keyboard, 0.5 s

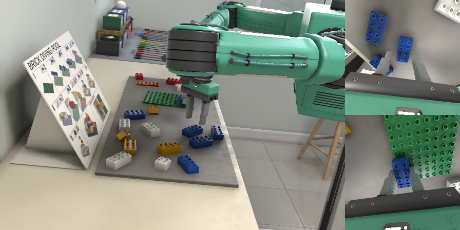R 98 481 1395, 1 100 1, 9 -1 100, 30. L 120 456 1157, 0 100 0, -71 0 71, 46. Base. Camera 523, 4 37 93, 99 -10 0

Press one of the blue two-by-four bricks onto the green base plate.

R> d1 f4 w1 x9
